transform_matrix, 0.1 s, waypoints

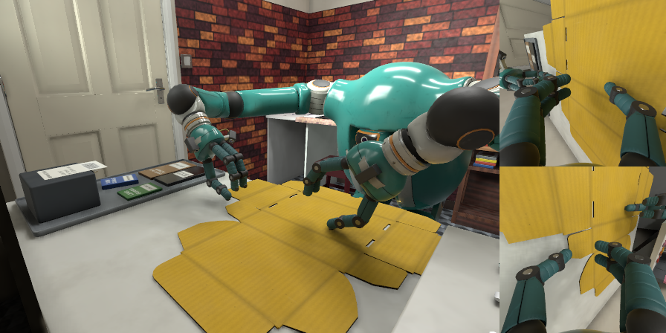R 634 -87 41, -2 67 -74, -2 74 67, 33, tips 0 -25 145, 12 26 146, -12 26 146. L 575 93 50, 2 -74 -67, -3 67 -74, 51, tips 0 42 148, 12 -26 146, -12 -26 146. Base. Camera 967 332 252, -65 -70 -30, -73 68 -2
right matrix: -1.000 -0.016 -0.024 0.634 -0.028 0.740 0.672 -0.087 0.007 0.673 -0.740 0.041; gripper: 0.033; thumb: 0.000 -0.025 0.145; index: 0.012 0.026 0.146; middle: -0.012 0.026 0.146
left matrix: -1.000 -0.025 0.016 0.575 -0.029 0.671 -0.741 0.093 0.008 -0.741 -0.671 0.050; gripper: 0.051; thumb: 0.000 0.042 0.148; index: 0.012 -0.026 0.146; middle: -0.012 -0.026 0.146
base: 0.000 0.000 0.000

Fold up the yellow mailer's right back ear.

right matrix: -1.000 -0.016 -0.017 0.634 -0.023 0.743 0.669 -0.086 0.002 0.669 -0.743 0.041; gripper: 0.034; thumb: 0.000 -0.026 0.145; index: 0.012 0.025 0.147; middle: -0.012 0.025 0.147
left matrix: -1.000 -0.023 0.014 0.575 -0.026 0.676 -0.736 0.093 0.007 -0.737 -0.676 0.048; gripper: 0.050; thumb: 0.000 0.041 0.147; index: 0.012 -0.025 0.147; middle: -0.012 -0.025 0.147
